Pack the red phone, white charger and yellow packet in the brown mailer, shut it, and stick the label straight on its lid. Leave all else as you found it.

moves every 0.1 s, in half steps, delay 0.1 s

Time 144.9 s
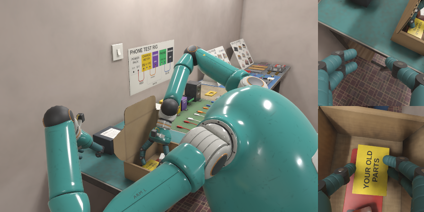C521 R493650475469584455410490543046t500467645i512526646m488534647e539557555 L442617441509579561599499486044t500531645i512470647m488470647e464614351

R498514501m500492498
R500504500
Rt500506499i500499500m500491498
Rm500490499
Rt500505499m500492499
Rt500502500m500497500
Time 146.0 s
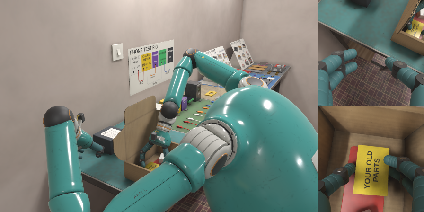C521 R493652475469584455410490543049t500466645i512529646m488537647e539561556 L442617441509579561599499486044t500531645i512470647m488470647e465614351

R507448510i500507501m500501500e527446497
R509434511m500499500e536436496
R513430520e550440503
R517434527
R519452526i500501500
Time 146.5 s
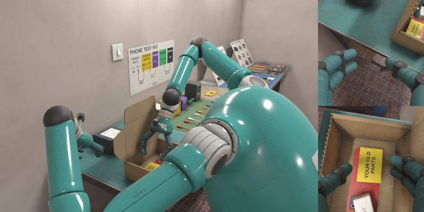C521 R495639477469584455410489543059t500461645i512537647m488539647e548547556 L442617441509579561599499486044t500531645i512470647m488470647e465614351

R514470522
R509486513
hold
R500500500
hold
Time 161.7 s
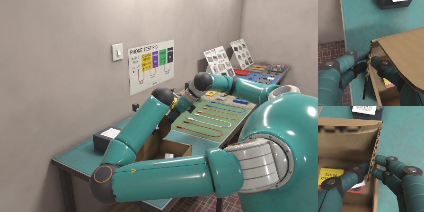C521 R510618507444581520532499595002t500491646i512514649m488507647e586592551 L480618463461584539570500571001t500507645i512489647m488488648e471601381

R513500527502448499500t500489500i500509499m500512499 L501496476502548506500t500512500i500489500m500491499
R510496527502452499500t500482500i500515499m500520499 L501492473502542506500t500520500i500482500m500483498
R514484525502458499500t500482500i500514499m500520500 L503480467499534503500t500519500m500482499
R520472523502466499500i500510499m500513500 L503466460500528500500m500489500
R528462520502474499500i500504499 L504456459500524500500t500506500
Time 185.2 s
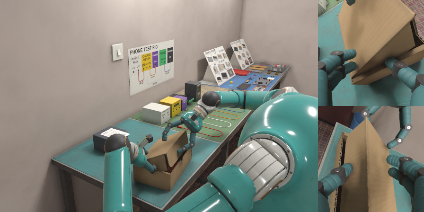C521 R514626475434559454425444536055t500462646i512532646m488536647e602610553 L490634459533564569560542432046t500532645i512469646m488469647e485629352

hold
R493502504
hold
hold
L498500501500500500500
Lt500503501
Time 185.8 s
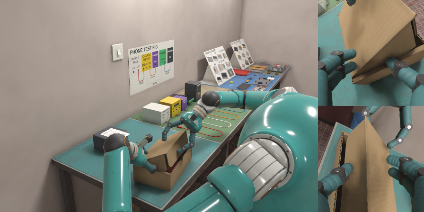C521 R513626475434559454425444536055t500462646i512532646m488536647e602610553 L490634459534564569561541432047t500533646i512469646m488469647e485629352

hold
Lt500501500
L500500500
hold
Lt500501500
Lt500498500
Lt500500499i500498500m500498499
R492506505497502492500t500501500i500501500
R486510507492502481500t500500499i500503500m500501500 Li500498500m500498500
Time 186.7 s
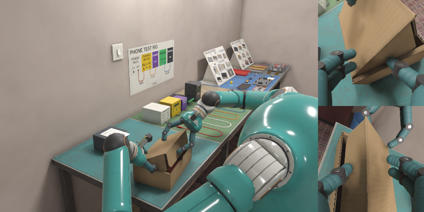C521 R513626475434560454425445536055t500462646i512532646m488536647e602610553 L490634459534564569561541432048t500534646i512468646m488468646e485629352

R482516509486500468500t500499500i500505500m500502500
R479520511481500460500i500505500
R482522509485500467500
R490520507491500479500
R500520500498502494500t500503500
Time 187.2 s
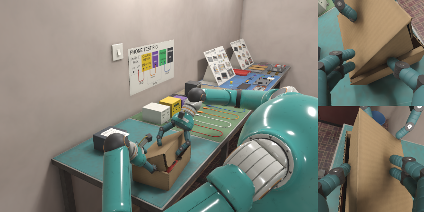C521 R510631476452569446413472541062t500458645i512537646m488539647e595608552 L490634459534564569561541432051t500535645i512467646m488467647e485629352

R508524497502502503500t500503500i500498500m500497500
R514520496500500500500t500506500i500496500m500493500 L496496493501500502500
R516516495494500487500i500495500m500490500 L491486487
R514516493488500474500m500489499 L484472472499498503500
R516518492484500465500t500505499m500490499 L478460459498496504500
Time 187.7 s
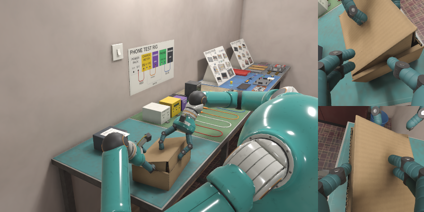C521 R513634475455570444412477542060t500461646i512534646m488543647e597610551 L488632456533564569560542432051t500535645i512467646m488467647e485628351

R514518493484500465500t500505499i500497500m500489499 L468456480495484510500
R507518496488500474500t500498500i500505500m500499500 L458460520490470521500
R502514499492500484500 L459474562486464526500
R501508502m500502501 L463492593486462526500
R502494506499500496500t500498500 L464502607486460526500
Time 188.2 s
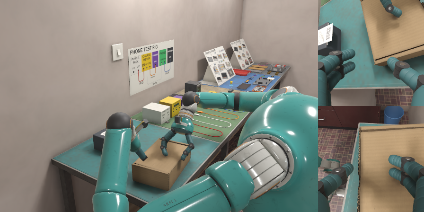C521 R515637474470571437410500543057t500462645i512536646m488537646e593611550 L478623461505573568567548443051t500535645i512467646m488467647e479617353

R502476511502500496500m500502502 L463502608489460527500
R503464534504502502500m500501501 L460498607491460530500
R505470563509502506500 L458498604490460533500
R507478581513500508500 L468506602493464540500
R508484586513500508500 L483520602497472547500
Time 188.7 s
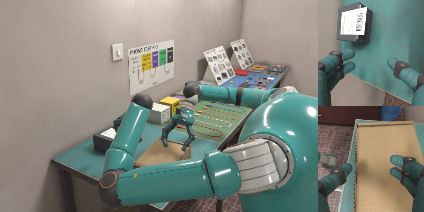C521 R517631484468574441410496544060t500461645i512538646m488539647e597606552 L466622490461575554569562464051t500535645i512467646m488467647e474610388

R510488584513500508500m500499499 L500532595500480548500
R508488586514500510500 L515538588501488545500
R505490571510502508500e539474508 L519534569502494537500
R504494550508502505500 L515526545502496525500
R503498527505500504500 L510516522502498513500
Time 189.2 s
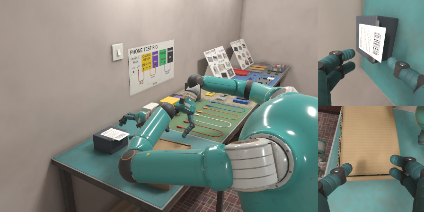C521 R519627505461577449411484543059t500461645i512538646m488538646e609599556 L466629512429553547545585473051t500535645i512467646m488467647e483611414

R501500509
L500504500
hold
L500502500
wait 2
L501502502
hold
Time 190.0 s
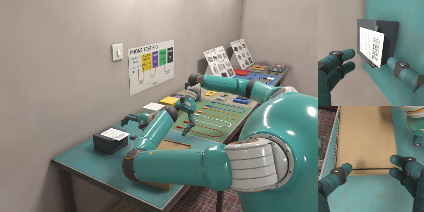C521 R519627507461577450411482543059t500461645i512538646m488538646e611598556 L467631514427550547542587473051t500535645i512467646m488467647e485612417

L500502500
hold
hold
R500498500t500507500i500493500m500494500 L495514503t500495500i500505500m500505500
Rt500512500i500488500m500488500 L488530508
Rt500512500i500488500 L483536514500502500500m500505500
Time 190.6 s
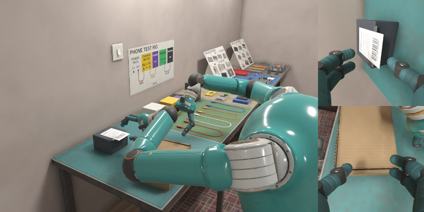C521 R519627507461577450411482543057t500462645i512537646m488537646e611598556 L467632514427550547542587473049t500534645i512468646m488467647e485613417

Rt500512500i500488500m500488500 L478532517t500496500i500505500m500505500
Rt500503500i500498500m500498500 L477524515t500496500i500505500m500505500
Rt500506498i500495499m500495499 L480516513t500496500i500505500m500505500
Rt500501500i500499500m500500501 L488506508t500496500i500505500m500505500
Rt500505499i500496499m500496499 Lt500496500i500505500m500505500
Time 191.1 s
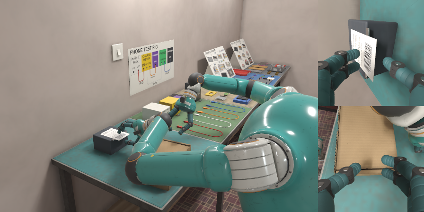C521 R519627507461577450411482543031t500476645i512524646m488525646e611598556 L461640518427550547542587473035t500527645i512475646m488475647e487615418

Rt500501501i500498501m500498501 Lt500496500i500505500m500505500
Rt500502500i500498500m500498500 L500500500t500496500i500505500m500505500
Rt500505499i500495499m500495499 Lt500496500i500505500m500505500
Rt500499500i500499500m500499500 Lt500496500i500505500m500505500
Ri500501500 Lt500496500i500505500m500505500
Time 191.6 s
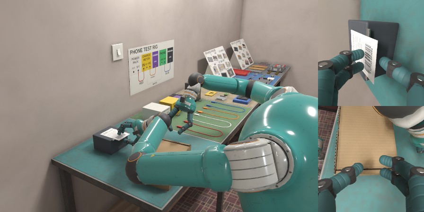C521 R519627507460577450411482543025t500479645i512521646m488522647e611598556 L460640519427550548542587473023t500522645i512482646m488481647e487615418

Ri500502501 Lt500496500i500505500m500505500
Lt500496500i500505500m500505500
Lt500496500i500505500m500505500
Lt500496500i500505500m500506500
Lt500496500i500505500m500506500
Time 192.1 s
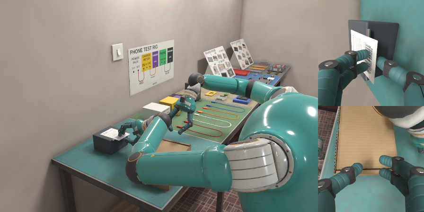C521 R519627507461577450411482543025t500478645i512521647m488520646e611598556 L460640519428550548542587473009t500516645i512489647m488489647e487615418

Lt500496501i500505500m500505500
Lt500496501i500504500m500501500
Lt500499500i500501500m500503499
Lt500496497i500504497m500506497
L498494501t500492495i500507496m500509496
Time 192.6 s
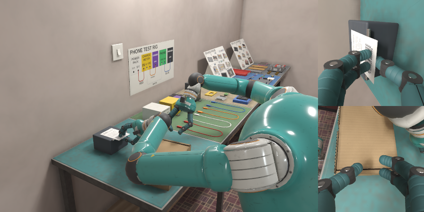C521 R519627507460577450411482543025t500478645i512521647m488520647e611598556 L461640518428550548542587473002t500512646i512493648m488492648e487615418

L498484501t500490495i500509496m500510496
L500478500i500507497
L500474500i500507497e492480503
L502466499
L500462500i500507497
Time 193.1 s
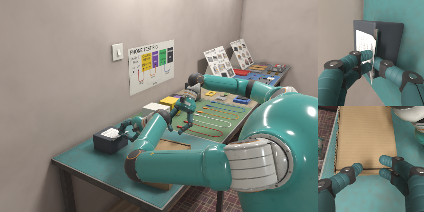C521 R519627507461577450411482543025t500478645i512521647m488520647e611598556 L460636519427550548542587473000t500509644i512495646m488496646e486613418

L498458501
L498450501
L498442501
L499434498499504498500
L510432482495520496500e471462471
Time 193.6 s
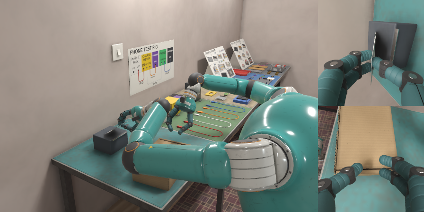C521 R519627507461577450411482543025t500478645i512521647m488520647e611598556 L460623519427550548542587473000t500509644i512495646m488496646e485607420

L523434461493538493500e458464439
L533458440491548489500e454482411
L541488423489552490500e457498394
L540512412489554490500e465508380
L539520406487556492500e474504372
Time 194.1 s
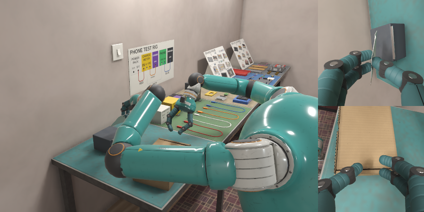C521 R519627507461577450411482543025t500478645i512521647m488520647e611598556 L467610507451558565534581453000t500509644i512495646m488496646e474600402

L535520401490556495500
R500500500 L535518403494556499500
L545508423502558499500
L558498446509556499500
L568494465512556497500
